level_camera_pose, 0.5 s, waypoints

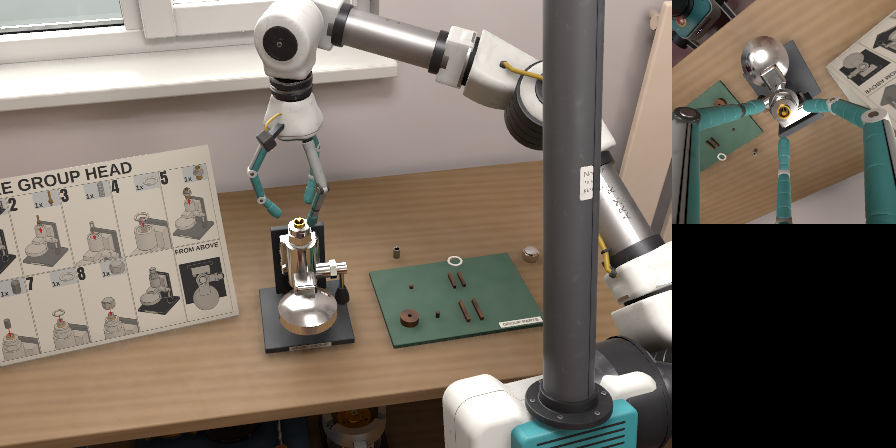R -71 693 937, 0 100 0, -59 0 81, 52, tips 0 -33 199, 28 16 199, -28 16 200. Base. Camera 928, -1 61 79, 100 2 0
R482673484500600500441500581052t500500500i500500500m500500500 B500500500

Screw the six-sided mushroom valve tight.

R482681484500600500440500580048t500502501i499499500m502499500
